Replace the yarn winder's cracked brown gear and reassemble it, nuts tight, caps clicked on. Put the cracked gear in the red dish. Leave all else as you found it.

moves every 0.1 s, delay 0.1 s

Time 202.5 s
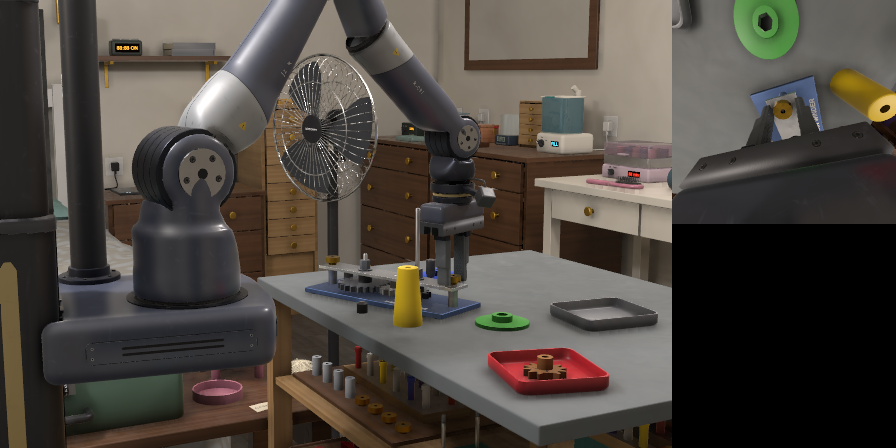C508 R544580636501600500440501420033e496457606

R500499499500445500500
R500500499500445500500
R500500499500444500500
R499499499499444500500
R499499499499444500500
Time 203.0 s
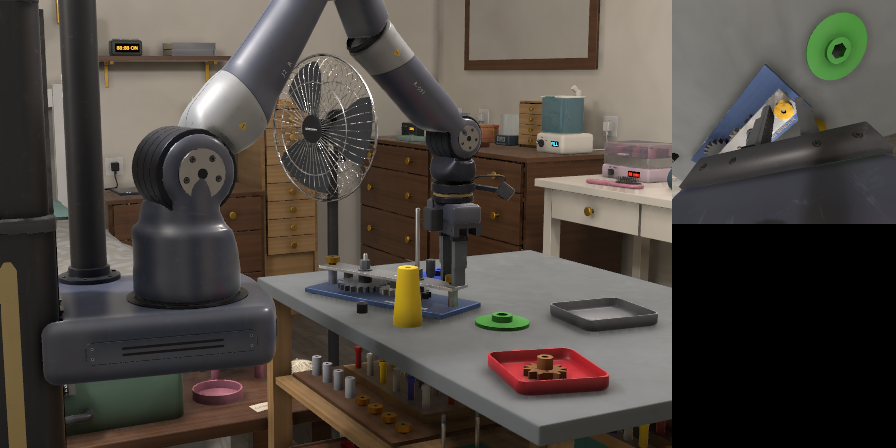C508 R544580636500600500540500408033e496458606

R499499500500444500500
R500499499500444500500
R500499499500445500500
R500500499500443500500
R499500499499443500500
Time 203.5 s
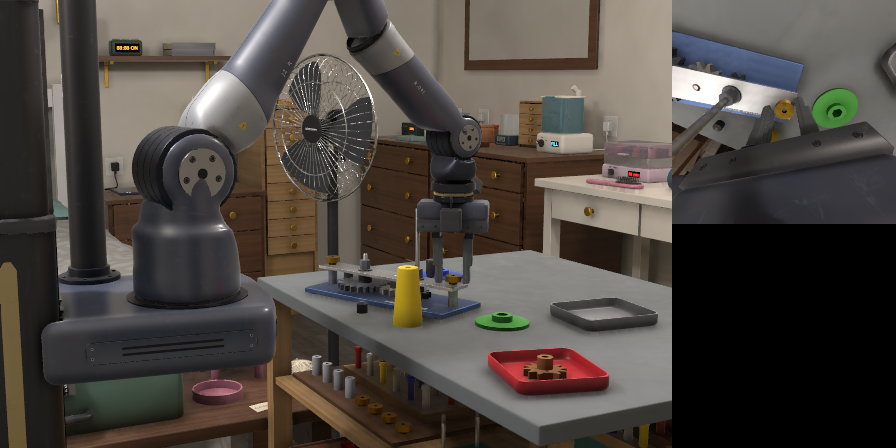C508 R544580636500600500599500490033e496457606

R499499499499445499500
R499499500500444500500
R500499499500445500500
R500500499500444500500
R499499499500443500500
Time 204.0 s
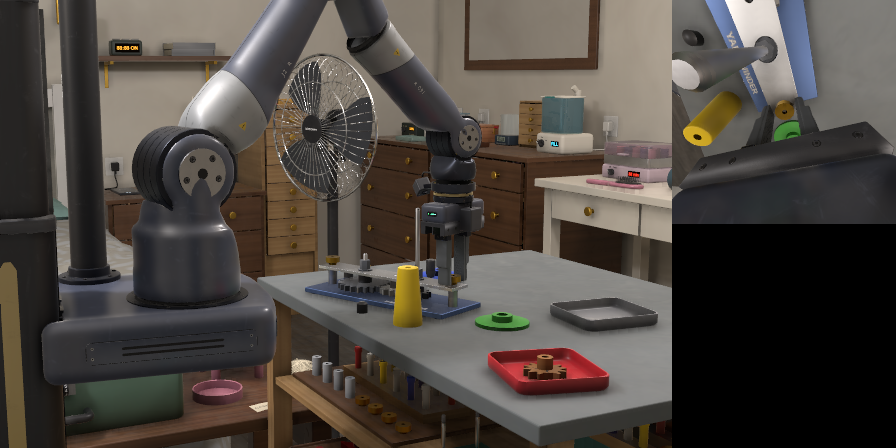C508 R544580636500600500558500582033e496458606

R499499499500449500467
R500499499500468499500
hold
hold
R499500499500504500500
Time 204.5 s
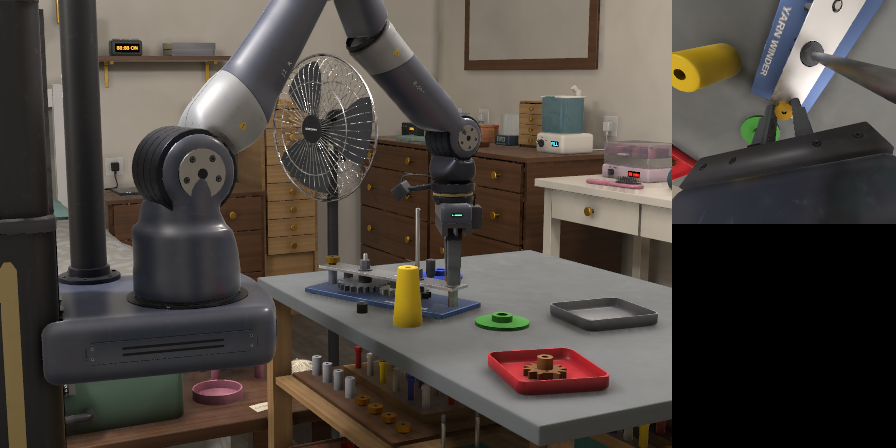C508 R544580636501600500501500600023e496457606

R499500499500523500500
R499500499500545500500
R499500499501554500500
R499500499501555500500
R499500499501556500500
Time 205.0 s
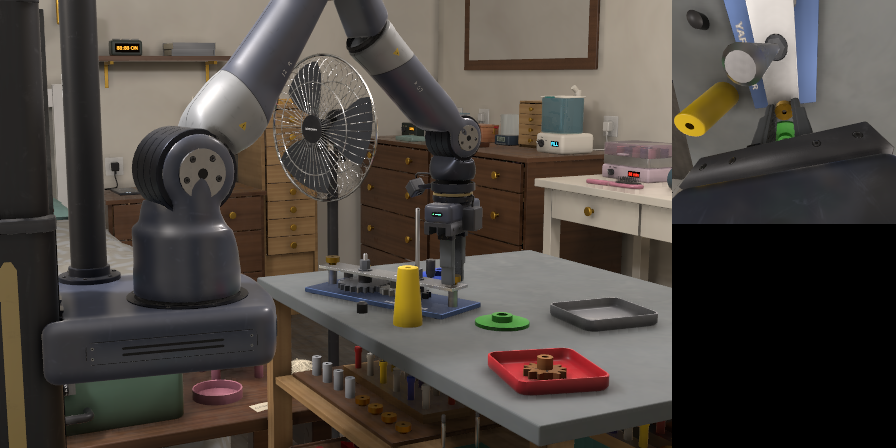C508 R544580636501600500562500578023e496458606

R499500498501556500500
R499500498501555500500
R499500498501556500500
R499500498501557500500
R498500498501557500500
